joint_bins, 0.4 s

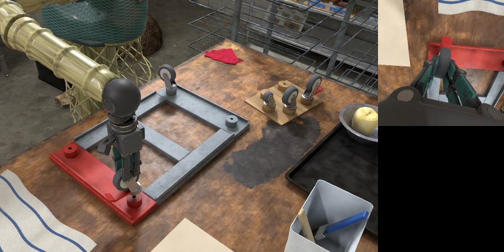R joints 132 71 34 75 -74 -79 -72, 700 -798 165, -1 0 -100, -93 37 1, 21. Torso joints 688. Base. Camera 1150 -1323 876, -36 69 -63, 87 49 4

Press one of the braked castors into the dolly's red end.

127 127 128 127 128 129 128 0 128 128 128 128
